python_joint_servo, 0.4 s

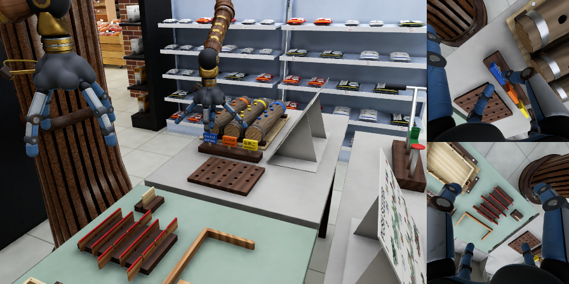R joints 91 60 -102 125 59 -97 -55, 474 -422 339, 0 0 -100, 0 100 0, 195, tips 0 -110 179, 109 0 179, 0 109 179, -109 0 179. L joints 52 70 -137 109 50 -57 4, 458 227 112, 0 0 -100, -27 96 0, 30, tips 0 24 179, 145 0 159, 0 -25 179, -146 0 157. Torso joints 643. Base. Camera 1100 -882 621, -45 79 -41, 87 48 -2
right.servo_j([1.597, 1.054, -1.789, 2.179, 1.026, -1.698, -0.967])
right.gripper.move(0.195)
right.move_thumb(0.000, -0.110, 0.179)
right.move_index(0.109, 0.000, 0.179)
right.move_middle(0.000, 0.109, 0.179)
right.move_ring(-0.109, 0.000, 0.179)
left.servo_j([0.908, 1.224, -2.389, 1.902, 0.868, -1.002, 0.064])
left.gripper.move(0.030)
left.move_thumb(0.000, 0.024, 0.179)
left.move_index(0.145, 0.000, 0.159)
left.move_middle(0.000, -0.025, 0.179)
left.move_ring(-0.146, 0.000, 0.157)
torso.move(0.643)
base.move(0.000, 0.000, 0.000)

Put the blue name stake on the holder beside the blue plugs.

left.servo_j([0.896, 1.183, -2.406, 1.842, 0.849, -0.977, 0.046])
left.gripper.move(0.015)
left.move_thumb(0.000, 0.016, 0.175)
left.move_index(0.143, 0.000, 0.160)
left.move_middle(0.000, -0.014, 0.174)
left.move_ring(-0.140, 0.000, 0.162)
